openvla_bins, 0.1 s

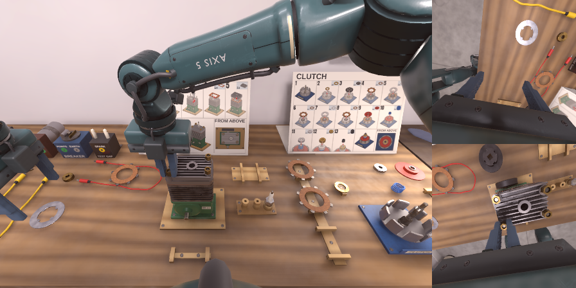R -104 58 419, 0 76 65, 100 2 -1, 12. L -362 99 383, 0 77 64, 1 -64 77, 84. Base. Head 0 40. Camera 507, 0 -77 -64

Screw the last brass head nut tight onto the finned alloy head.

128 128 128 128 128 128 17 128 128 128 128 128 128 194 128 128 128 128 128
